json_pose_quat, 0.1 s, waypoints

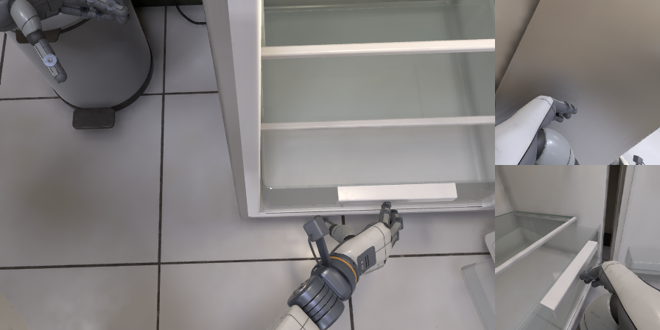R 508 -236 244, 41 50 -77, 81 -59 5, 96, tips 15 -12 123, 17 106 124, 4 106 125, -13 107 122, -28 104 102. L 371 159 520, 9 -96 -28, -100 -9 -1, 96, tips 15 12 123, 21 -106 124, 4 -106 125, -13 -107 122, -28 -104 102. Camera 261 -246 1104, 21 22 -95, 69 -73 -2
{"right": {"position": [0.508, -0.236, 0.244], "rotation": [0.135, -0.835, -0.432, -0.314], "gripper": 0.096, "thumb": [0.015, -0.012, 0.123], "index": [0.017, 0.106, 0.124], "middle": [0.004, 0.106, 0.125], "ring": [-0.013, 0.107, 0.122], "little": [-0.028, 0.104, 0.102]}, "left": {"position": [0.371, 0.159, 0.520], "rotation": [0.402, 0.590, -0.542, 0.443], "gripper": 0.096, "thumb": [0.015, 0.012, 0.123], "index": [0.021, -0.106, 0.124], "middle": [0.004, -0.106, 0.125], "ring": [-0.013, -0.107, 0.122], "little": [-0.028, -0.104, 0.102]}}

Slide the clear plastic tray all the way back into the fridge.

{"right": {"position": [0.567, -0.175, 0.245], "rotation": [0.146, -0.823, -0.429, -0.343], "index": [0.023, 0.105, 0.125]}}
